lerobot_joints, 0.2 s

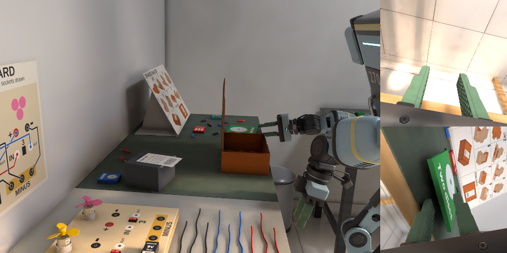R joints -2 11 -5 116 -45 -21 145, 454 -295 807, 97 -14 -20, 20 -3 98, 29. L joints 78 66 -100 118 -140 56 -110, 383 321 734, 26 -1 -96, 1 100 -1, 40. Torso joints 448. Base. Camera 575 1238 1232, 12 -96 -26, -99 -13 1
{"right_j1.pos": -1.7, "right_j2.pos": 10.8, "right_j3.pos": -5.1, "right_j4.pos": 115.5, "right_j5.pos": -45.2, "right_j6.pos": -21.3, "right_j7.pos": 144.6, "right_grip.pos": 26, "left_j1.pos": 78.2, "left_j2.pos": 66.1, "left_j3.pos": -100.2, "left_j4.pos": 118.2, "left_j5.pos": -140.3, "left_j6.pos": 55.9, "left_j7.pos": -110.2, "left_grip.pos": 36, "t1.pos": 448.1, "forward.pos": 0.0, "left.pos": 0.0, "turn_left.pos": 0.0}

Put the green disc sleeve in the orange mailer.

{"right_j1.pos": 2.2, "right_j2.pos": 12.4, "right_j3.pos": -6.1, "right_j4.pos": 112.5, "right_j5.pos": -43.5, "right_j6.pos": -22.7, "right_j7.pos": 144.7, "right_grip.pos": 27, "left_j1.pos": 78.4, "left_j2.pos": 66.0, "left_j3.pos": -100.1, "left_j4.pos": 118.0, "left_j5.pos": -140.1, "left_j6.pos": 56.0, "left_j7.pos": -110.4, "left_grip.pos": 36, "t1.pos": 447.4, "forward.pos": -0.3, "left.pos": 0.1, "turn_left.pos": 0.0}
